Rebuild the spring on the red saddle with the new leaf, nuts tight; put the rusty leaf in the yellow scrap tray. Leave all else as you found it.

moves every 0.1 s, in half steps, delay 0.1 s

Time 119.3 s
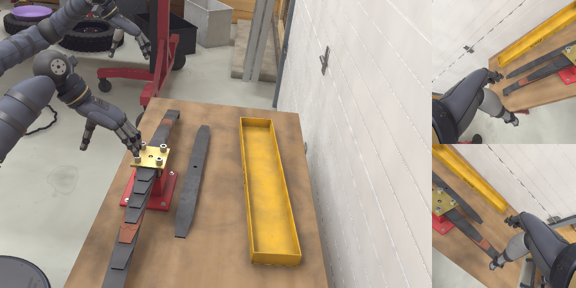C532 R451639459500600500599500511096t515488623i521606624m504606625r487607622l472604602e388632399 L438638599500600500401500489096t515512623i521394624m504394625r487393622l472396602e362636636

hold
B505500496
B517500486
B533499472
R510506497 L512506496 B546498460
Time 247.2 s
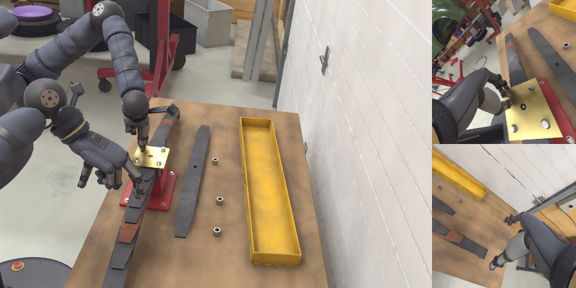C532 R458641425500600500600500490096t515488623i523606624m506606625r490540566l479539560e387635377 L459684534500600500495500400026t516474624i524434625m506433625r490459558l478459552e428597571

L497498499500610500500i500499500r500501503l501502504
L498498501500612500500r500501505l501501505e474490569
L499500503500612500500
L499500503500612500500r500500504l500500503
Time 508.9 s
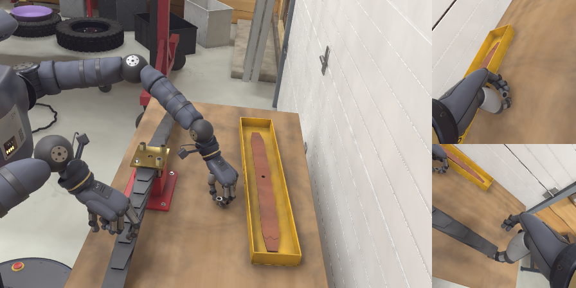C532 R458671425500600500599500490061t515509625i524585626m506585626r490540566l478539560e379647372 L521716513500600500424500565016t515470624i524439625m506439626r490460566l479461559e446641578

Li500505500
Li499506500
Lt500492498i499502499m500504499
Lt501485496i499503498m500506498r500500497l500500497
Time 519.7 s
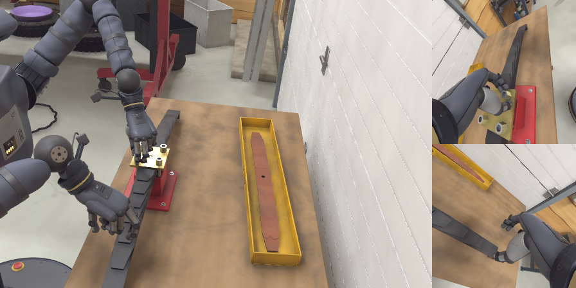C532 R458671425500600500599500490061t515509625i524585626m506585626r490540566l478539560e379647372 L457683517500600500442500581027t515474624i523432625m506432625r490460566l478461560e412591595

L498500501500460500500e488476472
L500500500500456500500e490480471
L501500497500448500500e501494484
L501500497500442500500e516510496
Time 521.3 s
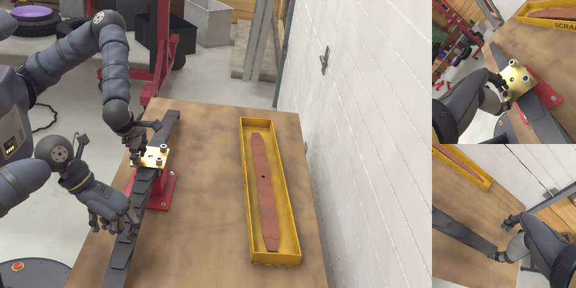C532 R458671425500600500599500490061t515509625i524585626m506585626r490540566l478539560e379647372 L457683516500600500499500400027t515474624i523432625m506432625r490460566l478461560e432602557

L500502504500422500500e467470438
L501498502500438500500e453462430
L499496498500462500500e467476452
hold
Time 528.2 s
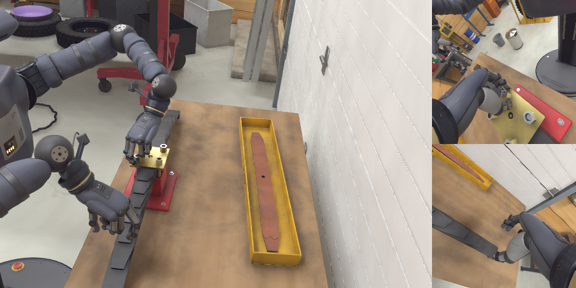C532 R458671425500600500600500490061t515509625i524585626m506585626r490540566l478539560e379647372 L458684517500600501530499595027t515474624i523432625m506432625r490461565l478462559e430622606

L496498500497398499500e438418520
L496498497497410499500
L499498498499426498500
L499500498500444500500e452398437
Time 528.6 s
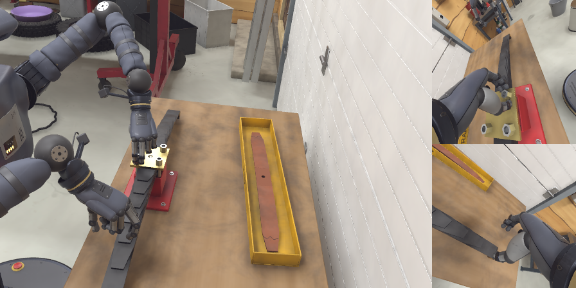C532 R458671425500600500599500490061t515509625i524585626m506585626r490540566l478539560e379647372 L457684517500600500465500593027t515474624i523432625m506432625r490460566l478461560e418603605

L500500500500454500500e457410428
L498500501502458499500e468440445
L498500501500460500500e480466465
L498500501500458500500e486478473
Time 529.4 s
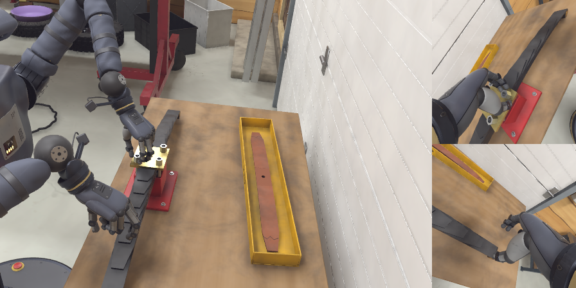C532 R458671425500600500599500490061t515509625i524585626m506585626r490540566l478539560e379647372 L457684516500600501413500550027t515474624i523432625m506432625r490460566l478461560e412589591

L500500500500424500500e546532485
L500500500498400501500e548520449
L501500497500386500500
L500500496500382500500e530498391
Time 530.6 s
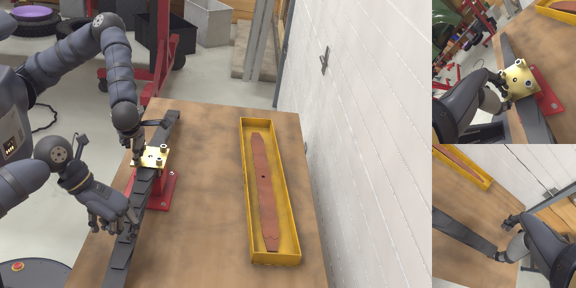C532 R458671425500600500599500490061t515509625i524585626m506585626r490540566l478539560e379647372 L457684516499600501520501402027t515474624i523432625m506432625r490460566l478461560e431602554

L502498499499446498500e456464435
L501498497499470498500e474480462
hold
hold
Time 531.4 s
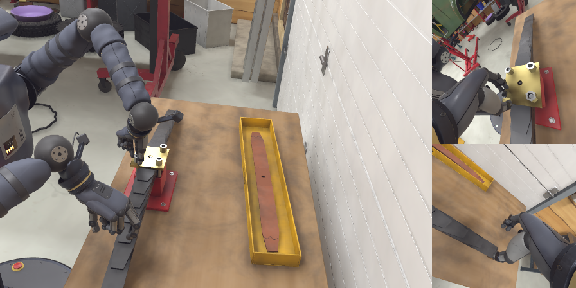C532 R458671425500600500599500490061t515509625i524585626m506585626r490540566l478539560e379647372 L457684516500600500544500410027t515474624i523432625m506432625r490460566l478461560e425597545

L498498501
hold
hold
L500500500t500499500
L500500500500504500500t500495500i500505500m500505500
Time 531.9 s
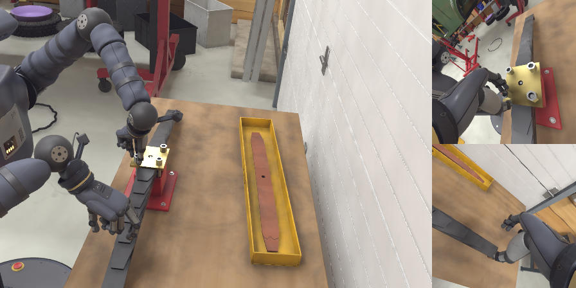C532 R458671425500600500599500490061t515509625i524585626m506585626r490540566l478539560e379647372 L457684516500600500544500410027t515474624i523432625m506432625r490460566l478461560e425597545

L500500500500508500500t500495500e504502507
L500500500500512500500t500495500i500505500m500505500e506504512
L500500500500512500500t500495500i500505500m500505500
L500500500500512500500t500495500i500503500m500505500e506504512
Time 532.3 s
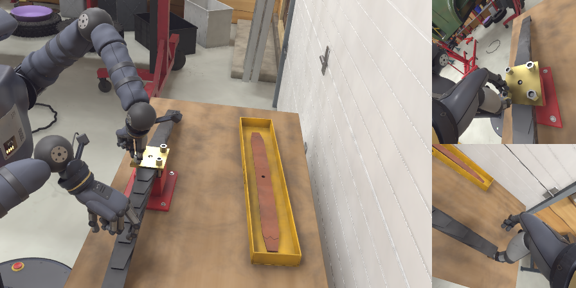C532 R458671425500600500599500490061t515509625i524585626m506585626r490540566l478539560e379647372 L457684516500600500538500408017t515469625i524437625m506437625r490460566l478461560e425597547

L500500500500514500500t500499500i500501500m500501500
L500500500500522500500t501492497i499505498m500503498r500500499l501500499e514510524
L500500500500538500500t502485495i499508497m500506497r500500497l501500497e519514533
L500502500498568501500t502480493i498511496m500509496
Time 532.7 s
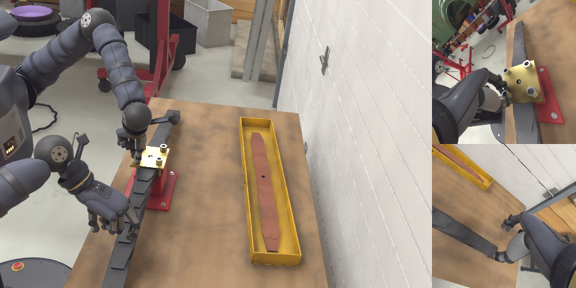C532 R458671425500600500599500490061t515509625i524585626m506585626r490540566l478539560e379647372 L457684516500600500520500402013t515467624i524438625m506439625r490460565l479461559e428599552

L498500501500596500500r500500497l501500497
L498500501500610500500r500500497l501500497e500492558
L500500500500612500500i498511496e517516583
L501500502500610500500r500500497l500500498
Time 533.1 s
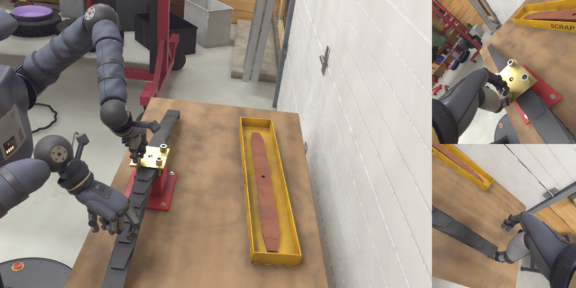C532 R458670425500600500599500490061t515509625i524585626m506585626r490540566l478539560e379647372 L457684516499600500457500410012t515466624i524438625m506440625r490460561l479461555e429599564

L501500502499610498500r500499497l500500498
L500500500499612498500
L502500499500612500500r500499498l500499498
L500500500500612500500e482532615
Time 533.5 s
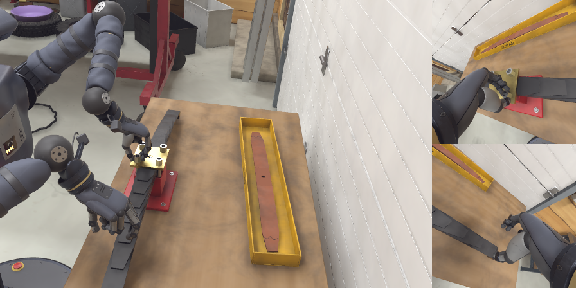C532 R458671425500600500600500490061t515509625i524585626m506585626r490540566l478539560e379647372 L457684516500600500405500470012t514466624i523438625m506440625r490459558l479460553e428602585

L500500500500610500500
L499500498500602500500t504481493r499499499l500499499e477546601
L499500498500594500500
L499500498500586500500
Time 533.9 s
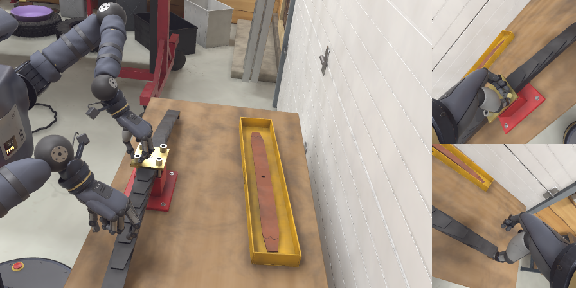C532 R458671425500600500599500490061t515509625i524585626m506585626r490540566l478539560e379647372 L457684517500600501411500545011t514466624i523438625m506440625r490458557l478459552e423611606

L499500498498580501500r500499499l500499499e491538545
L499500498498578501500e501550538
L499500498500576500500e518580531
L499500498500578500500e530598519
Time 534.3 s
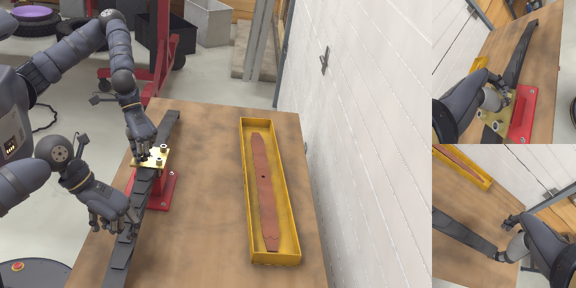C532 R458671425500600500599500490061t515509625i524585626m506585626r490540566l478539560e379647372 L457684517500600500450500587011t514466624i523438625m506440625r490458556l478458551e424623614

L497500499500580500500
L497500499500588500500
L497500499500596500500
L497500499500604500500e549536442
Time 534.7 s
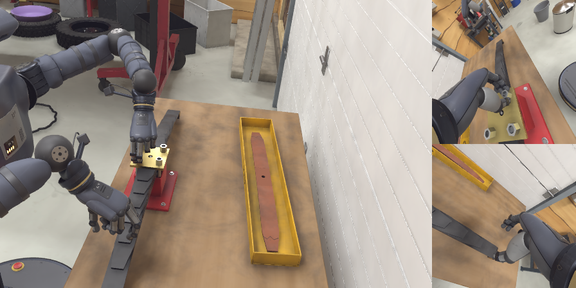C532 R458671425500600500599500490061t515509625i524585626m506585626r490540566l478539560e379647372 L457684517500600500518500598011t514466624i523438625m506440625r490458556l478458551e431637611

L497500499500610500500
L497500499500612500500e551516414
L497500499500612500500
L497500499502614499500e538500402
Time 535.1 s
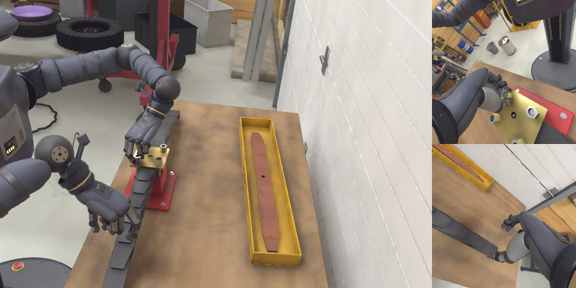C532 R458671425500600500599500490061t515509625i524585626m506585626r490540566l478539560e379647372 L458684516500600499577501564011t514466624i523438625m506440625r490458556l478458551e441642595

L497500499502614499500
L497500499502612499500e519476410
L498500501501612497500e508444415
L498500501503612496500e494416422
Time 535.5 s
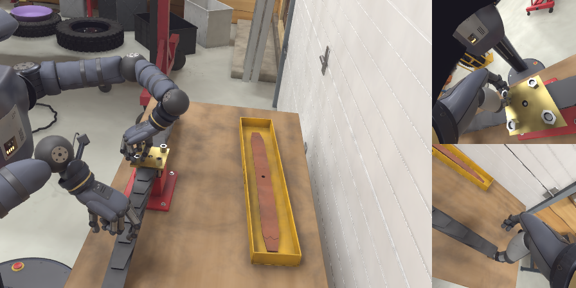C532 R458671425500600500599500490061t515509625i524585626m506585626r490540566l478539560e379647372 L457684516499600499599501487011t515466624i523439625m506441624r490458556l478458551e446637576

L498500501503612496500e488424432
L499498503502600499500e487446453
L501498502500578500500e488462472
L501500502500550500500
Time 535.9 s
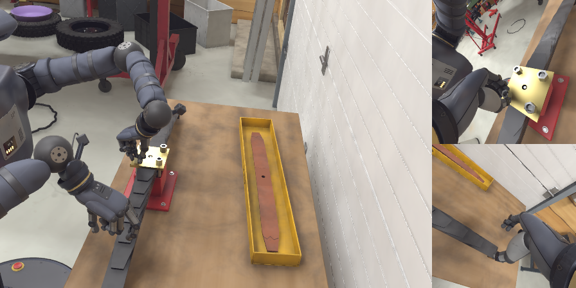C532 R458671425500600500599500490061t515509625i524585626m506585626r490540566l478539560e379647372 L457684516499600500563500422011t515466624i523438625m506441624r490458556l478458551e443624565

hold
hold
hold
L501498502499496498500t502490497i499506499m500503499
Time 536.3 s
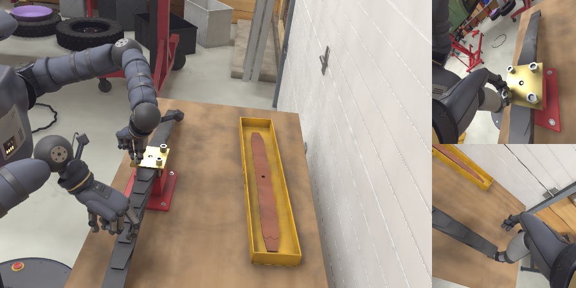C532 R458671425500600500600500490061t515509625i524585626m506585626r490540566l478539560e379647372 L457684516499600500551500414011t515466624i523438625m506441624r490458556l478458551e443624564

L501498502499490498500t501500500i500501500m500501500
L503500501500482500500t500502500i500499500m500499500
L503500501500472500500t500502500i500497500m500497500e499498503
L501500502500456500500t500503500i500496500m500496500
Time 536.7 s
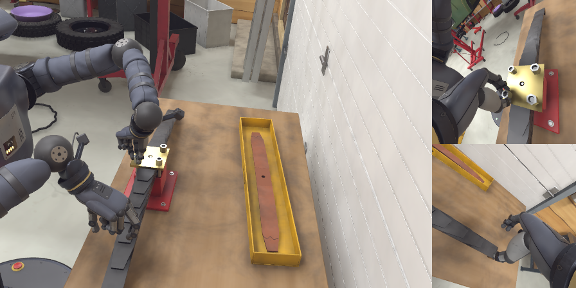C532 R458670425500600500600500490061t515509625i524585626m506585626r490540566l478539560e379647372 L457684516500600500558500419015t514468624i524437625m506440625r490458556l478458551e443624565

L501500502500438500500t500505500i500495500m500494500r500501502l500501501
L501502502500418500500i500498500m500495500r500503503l501503503e500506531
L501500502500402500500i500499500r500502506l500501504
L499498503500396500500r500501504l501501506e492500560
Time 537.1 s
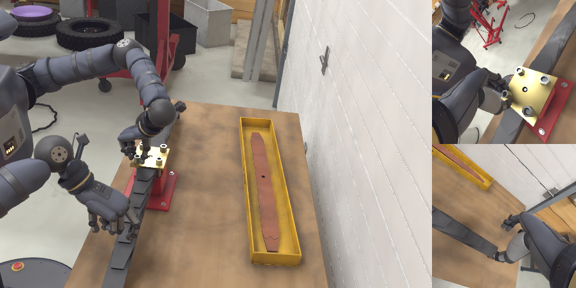C532 R458671425500600500599500490061t515509625i524585626m506585626r490540566l478539560e379647372 L457684516500600500594500466025t514473624i524433625m506433625r490460559l478460553e443625571

L499500503498394501500t501501500r500500503l501501505
L499500503500394500500r500500502e484512589
L498498501500394500500r500500502l500500502e481526599
L498498501498394501500r500500502
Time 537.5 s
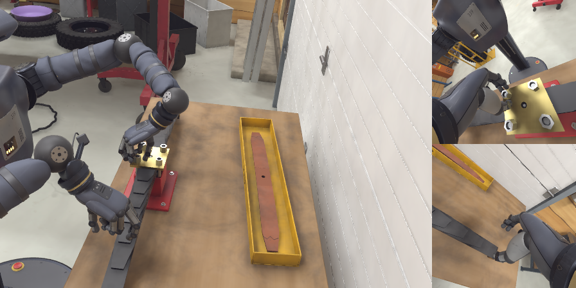C532 R458670425500600500599500490061t515509625i524585626m506585626r490540566l478539560e379647372 L457684516500600501594500533026t515474624i524433625m506433625r490460563l479461558e440627588

L499500503497392499500r500500502l500500501e458494593
L498500501499392498500r500500502
L497500499499394498500e445460568
L497498499499396498500
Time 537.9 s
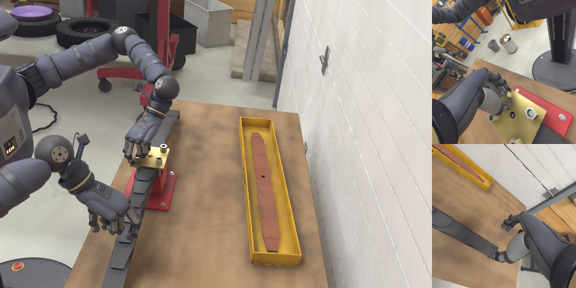C532 R458671425500600500599500490061t515509625i524585626m506585626r490540566l478539560e379647372 L457684517500600500543500590026t515474624i524433625m506433625r490460565l478461559e430623605

L498498501500398500500e441424525
L497500499500404500500
L496498497499412498500e438372448
L496498497497422499500
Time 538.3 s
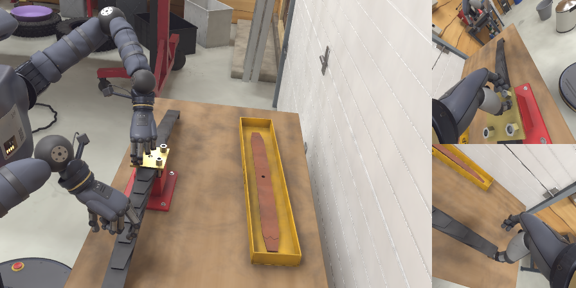C532 R458671425500600500599500490061t515509625i524585626m506585626r490540566l478539560e379647372 L457684517500600501472499596026t515474624i524433625m506433625r490460566l478461559e418603604

L500498500500440500500e450402422
L500500500500454500500e471452452
L501500502500460500500e485476470
L501500502500460500500e490478471
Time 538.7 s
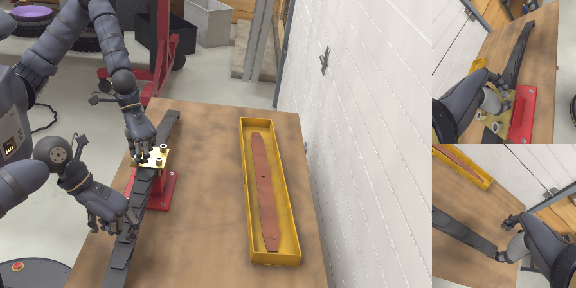C532 R458671425500600500599500490061t515509625i524585626m506585626r490540566l478539560e379647372 L457684517500600500433500575026t515474624i524433625m506433625r490460566l478461559e411589592

L500498500500458500500e498488479
L498500496500454500500e509502491
L501500497500452500500e518514500
L503500501497466499500
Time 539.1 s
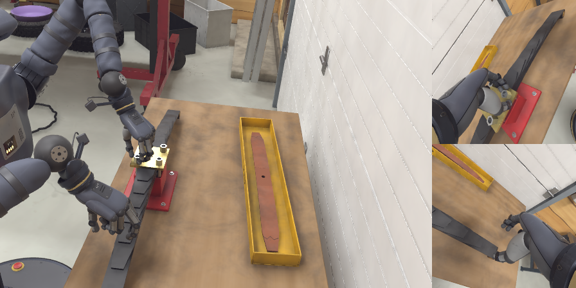C532 R458671425500600500599500490061t515509625i524585626m506585626r490540566l478539560e379647372 L457684516500600501415500553026t515474624i524433625m506433625r490460566l478461559e412589590

hold
L500498500500498500500
L499498498
hold
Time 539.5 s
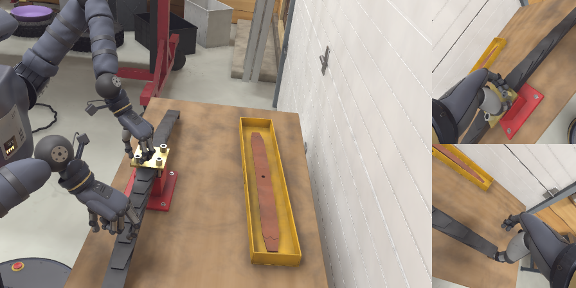C532 R458671425500600500599500490061t515509625i524585626m506585626r490540566l478539560e379647372 L457684517501600500410500544026t515474624i524433625m506433625r490460566l478461559e412589590

hold
hold
hold
L501502502
hold
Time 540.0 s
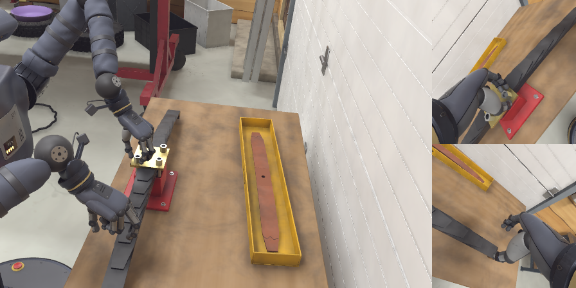C532 R458671425500600500599500490061t515509625i524585626m506585626r490540566l478539560e379647372 L457684517500600500410500544026t515474624i524433625m506433625r490460566l478461559e412589590

hold
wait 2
Lt500495500i500505500m500504500
hold
Li500506500m500504500
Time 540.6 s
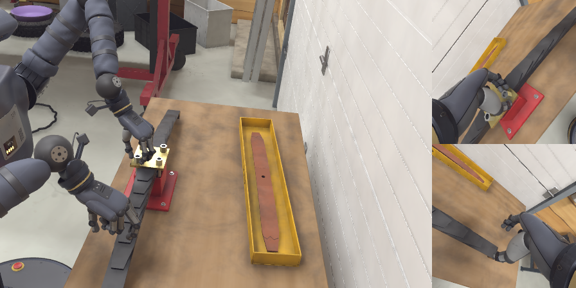C532 R458671425500600500599500490061t515509625i524585626m506585626r490540566l478539560e379647372 L457684517500600500410500544020t515471624i524436626m506436625r490460566l478461559e413589590

Lt500496500i500506500m500504500
Lt500501500i500506500m500504500
Li500500499m500504501
L498500501t500495499i499504499m500501500
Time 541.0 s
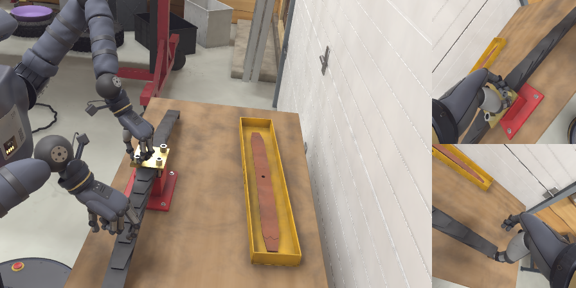C532 R458671425500600500599500490061t515509625i524585626m506585626r490540566l478539560e379647372 L457684517500600500410500544016t515470625i524440626m507439625r490460566l478461559e413589590

Lt501483495i498509497m499506497r500499498l501500498
Lt502478493i498512496m499508495r500500497
Lt501481493m499509495r500500497l501500497
L500500500500504500500i498512496m500509496r500500497
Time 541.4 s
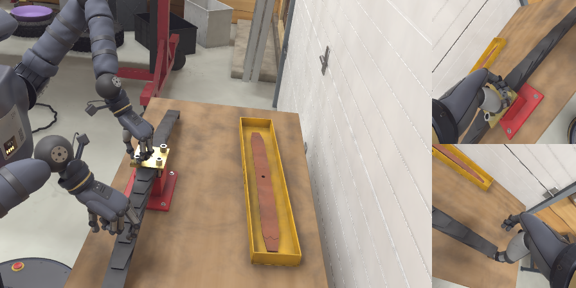C532 R458671425500600500599500490061t515509625i524585626m506585626r490540566l478539560e379647372 L457684516500600500410500544012t516467624i524441626m506440625r490460563l479461558e413589590

L501498502500508500500t501482494r500500497l501500497e506512517
L501498502500514500500r500500497e512524532
L501498502500522500500r500500497l500500498e515532539
L501498502500532500500r500499497l500500498e516544550
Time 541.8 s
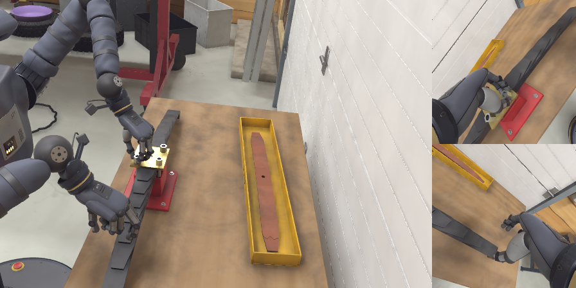C532 R458671425500600500599500490061t515509625i524585626m506585626r490540566l478539560e379647372 L457684516500600500414500551012t515467624i524442626m506440625r490460560l480461555e415594595

L501500502500544500500t502479492i497513495m499510495l500499498e519558560
L501500502500552500500t502476491i497514495m499511495e521570563
L501498502500554500500t502473489i497515494m499513494r499499499l500499499e523574558
L501498502500554500500l500499499
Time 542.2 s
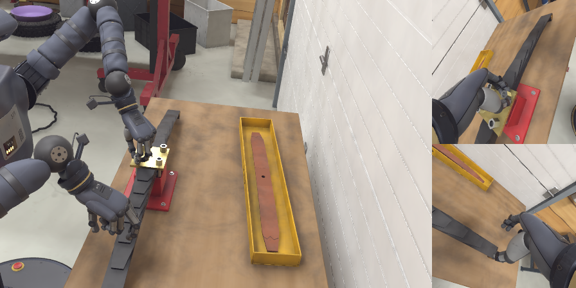C532 R458670425500600500599500490061t515509625i524585626m506585626r490540566l478539560e379647372 L457684517500600500438500579011t516467624i524442626m505440625r490459557l479460552e419607607

L501500502498554501500r500499499
L501498502498554501500r500499499l500499499
L501498502500556500500
L503498501500550500500
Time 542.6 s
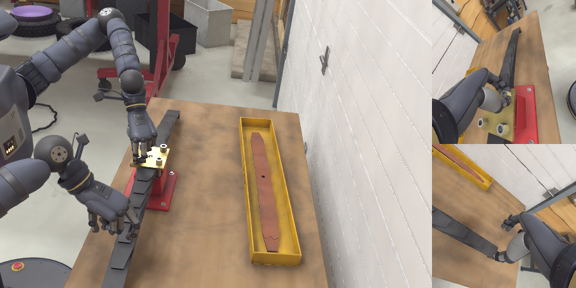C532 R458671425500600500599500490061t515509625i524585626m506585626r490540566l478539560e379647372 L457684517500600500469500595010t516466624i525442626m505440625r490458556l478459551e423620613

L503498501500542500500
L501498502500534500500
L501500502500526500500e511514495
L503500501500522500500t502475490i496516493r500499499
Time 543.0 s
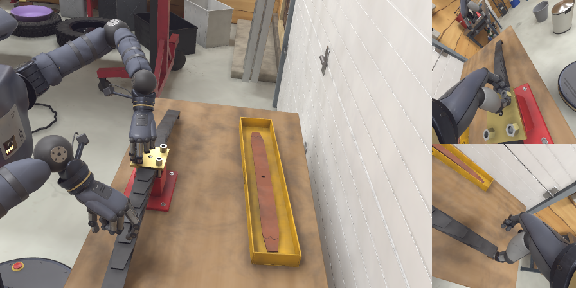C532 R458671425500600500599500490061t515509625i524585626m506585626r490540566l478539560e379647372 L457684517500600500499500600010t516466624i525442626m505440625r490458556l478458551e427626612

L502498499500522500500
L502498499500522500500
L503498501500522500500
L503498501500522500500
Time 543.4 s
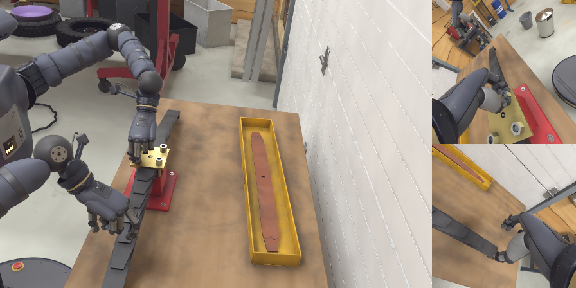C532 R458671425500600500600500490061t515509625i524585626m506585626r490540566l478539560e379647372 L457684517500600500515500599010t516466624i524442626m505440625r490457556l478458551e429629611

L503498501500522500500
L502498499500518500500
hold
hold
